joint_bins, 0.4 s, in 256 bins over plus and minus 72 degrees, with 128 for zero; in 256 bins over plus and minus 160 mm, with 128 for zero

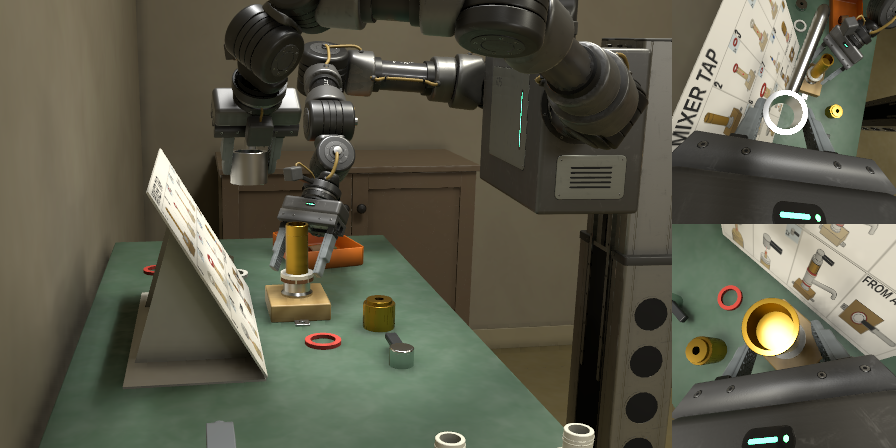R joints 96 4 -110 102 -38 -21 -57, 520 110 899, 33 52 -79, 85 -52 1, 72. L joints 123 48 -118 81 -57 48 -123, 597 315 1106, 10 -61 -79, -99 -16 0, 51. Torso joints 695. Base. Camera 591 1472 1281, -10 -97 -22, -100 10 1

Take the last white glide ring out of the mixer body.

128 128 128 128 128 128 128 75 128 128 128 128 128 128 128 95 128 128 128 128
